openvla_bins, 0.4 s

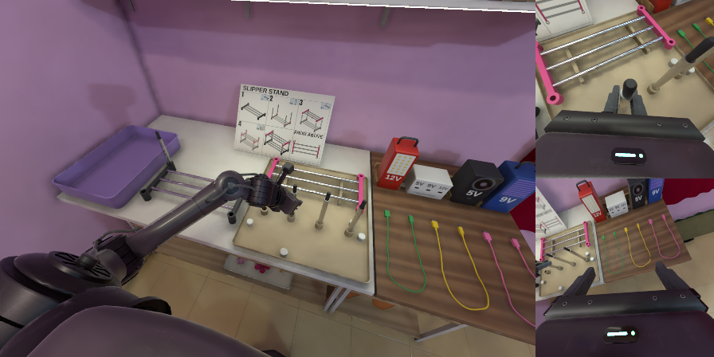R 469 162 287, 20 5 98, 89 42 -20, 110. L 93 72 715, 55 18 81, 63 55 -55, 19. Base. Head 26 45. Camera 663, 0 -70 -71

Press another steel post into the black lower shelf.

128 128 128 128 128 128 255 128 122 122 128 128 128 1 128 128 128 128 128
